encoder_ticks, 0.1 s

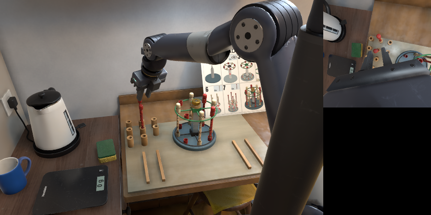R joints -46 37 66 0 51 1, 488 440 193, 30 30 -90, 71 -70 0, 27. Torso joints 472. Base. Camera -265 261 623, 84 13 -53, 14 -99 -2
1526,2473,2802,2044,2627,2057,27,472,0,0,2048

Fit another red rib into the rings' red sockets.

1519,2489,2796,2049,2618,2045,27,472,0,0,2048
